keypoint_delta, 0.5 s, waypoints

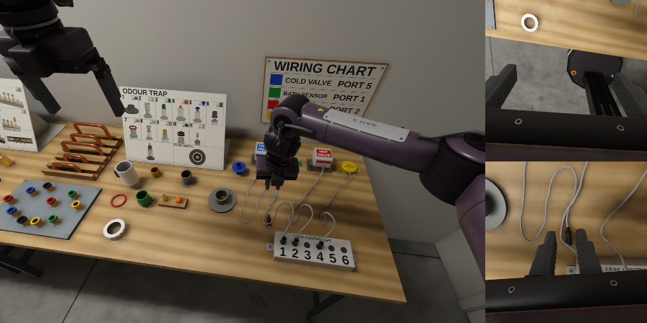R 93 564 405, 0 99 13, 100 0 -2, 21. L -277 229 333, 0 100 0, 100 0 -7, 110. Base. Camera 714, 0 75 67, 100 0 0

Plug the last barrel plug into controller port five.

R498588493499501444499501443 L500500500 B500500500
